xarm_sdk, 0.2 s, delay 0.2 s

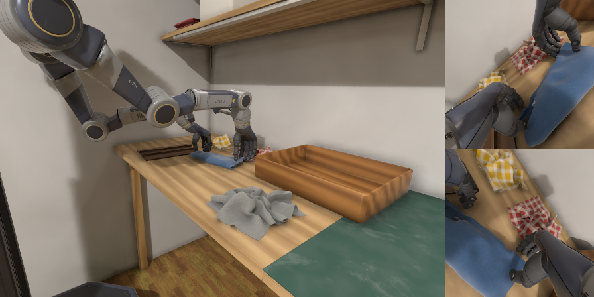R 652 -74 784, -27 -13 -95, 86 42 -30, 40, tips 15 19 125, 21 74 125, 4 75 125, -12 75 122, -27 77 109. L 589 102 777, 3 0 -100, -100 5 -3, 28, tips 15 -25 124, 21 -68 126, 4 -68 125, -13 -69 122, -28 -71 110. Base. Camera 74 -766 1070, 56 78 -27, 81 -58 1
right.set_servo_cartesian([652.3, -74.3, 784.1, -162.7, -0.2, 115.7])
right.set_gripper_position(352)
right.move_thumb(15.2, 19.4, 124.6)
right.move_index(21.1, 73.7, 125.0)
right.move_middle(4.0, 74.6, 125.0)
right.move_ring(-12.3, 75.2, 121.8)
right.move_little(-27.3, 76.8, 109.2)
left.set_servo_cartesian([589.5, 102.3, 776.6, -178.2, -0.2, -92.7])
left.set_gripper_position(244)
left.move_thumb(14.7, -25.2, 124.4)
left.move_index(20.8, -67.6, 125.6)
left.move_middle(4.1, -68.0, 125.3)
left.move_ring(-12.6, -68.8, 121.9)
left.move_little(-27.7, -71.0, 109.6)
base.move(0.0, 0.0, 0.0)

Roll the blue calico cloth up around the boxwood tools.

right.set_servo_cartesian([649.9, -74.9, 785.3, -162.7, -0.2, 115.7])
right.set_gripper_position(261)
right.move_thumb(15.2, 25.4, 123.6)
right.move_index(21.1, 69.7, 125.0)
right.move_middle(4.0, 69.0, 125.0)
right.move_ring(-12.4, 69.3, 121.8)
right.move_little(-27.3, 71.8, 109.2)
left.set_servo_cartesian([587.3, 102.0, 776.1, -178.2, -0.2, -92.7])
left.set_gripper_position(144)
left.move_thumb(14.7, -30.2, 124.4)
left.move_index(20.8, -61.6, 125.6)
left.move_middle(4.1, -63.0, 125.3)
left.move_ring(-12.6, -62.8, 121.9)
left.move_little(-27.8, -65.0, 109.6)
base.move(0.0, -0.2, 0.0)
